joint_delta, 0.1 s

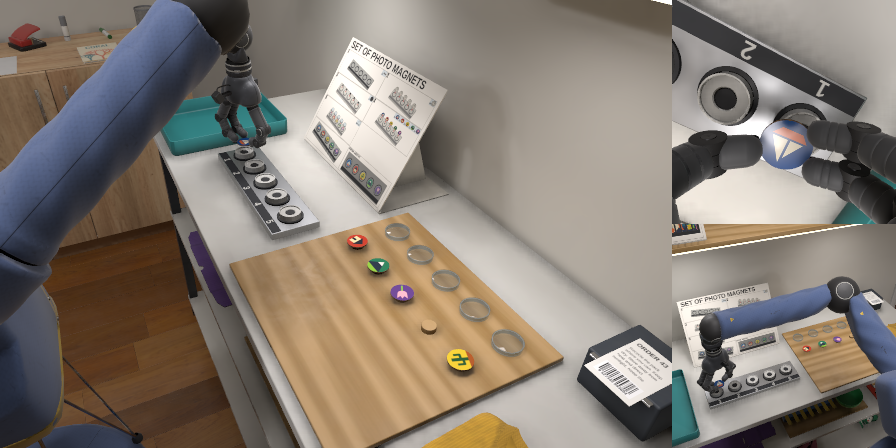R joints 126 -12 -107 79 -71 39 69, 672 333 65, 0 0 -100, -40 92 0, 30, tips 0 -27 159, 15 26 160, -15 25 160. Torso joints 372. Base. Camera 338 -868 672, 36 74 -57, 90 -44 0

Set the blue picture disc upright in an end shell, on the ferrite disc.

R487488504492501484526485t500503499i500498499m500499500 B500500500
